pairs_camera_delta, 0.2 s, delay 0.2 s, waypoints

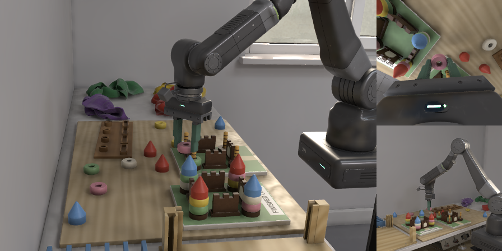R -5 48 1149, -5 95 31, -82 -21 53, 40. Base. Camera 1339, 4 -95 -31

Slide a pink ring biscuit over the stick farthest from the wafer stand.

position x=+90 y=-24 z=+55 rotation rx=-0.1 ry=+0.1 rz=-0.1 grip=-1 | base forward=+0 left=+0 turn_left=+0.0
